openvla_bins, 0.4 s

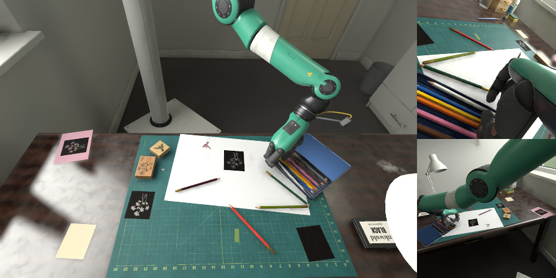R 237 76 694, 0 68 73, -85 38 -36, 7, tips 24 39 133, 26 78 135, 9 54 93. Camera 1341, 3 -65 -76

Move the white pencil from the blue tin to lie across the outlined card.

128 132 134 128 128 128 16 128 128 128 128 128 128 128 128 128
